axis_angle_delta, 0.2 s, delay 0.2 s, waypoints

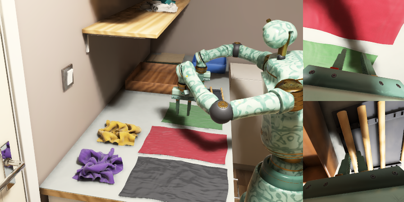R 504 -287 31, 0 0 -100, -100 -7 0, 18. L 563 154 79, 0 0 -100, 100 -5 0, 40. Base. Camera 466 1579 740, 16 -91 -39, -98 -19 3

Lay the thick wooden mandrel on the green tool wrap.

right position: 0.2 0.7 3.8; rotation: 0.45 -0.52 -0.73 0.7; gripper: 1.4
left position: 0.1 0.0 -0.1; rotation: 0.07 -0.44 0.89 0.6
base: 0.0 0.0 0.0
